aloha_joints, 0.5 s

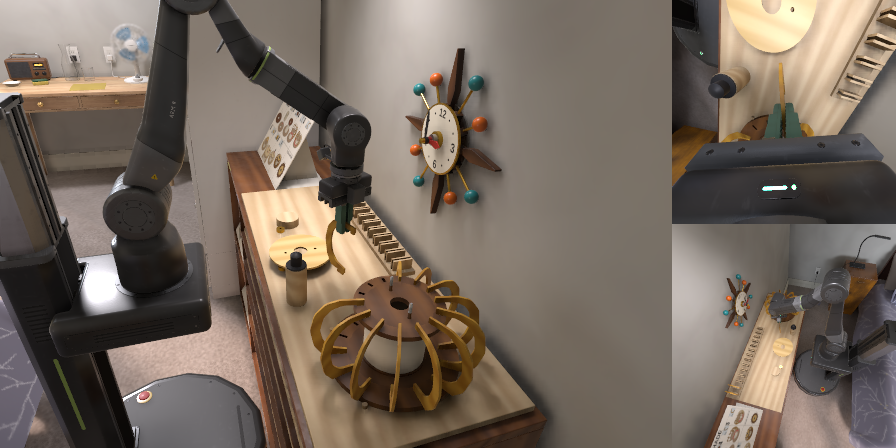R joints 4 27 97 1 56 -116, 476 -94 187, 0 1 -100, 93 37 0, 5. Torso joints 469. Base. Camera 196 -855 655, 28 82 -49, 95 -31 4
[0.075, 0.474, 1.693, 0.011, 0.977, -2.025, 0.04, 0.469, 0.000, 0.000, 0.000]

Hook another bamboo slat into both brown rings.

[0.383, 0.505, 1.665, -0.005, 0.974, -2.784, 0.00, 0.469, 0.000, 0.000, 0.000]
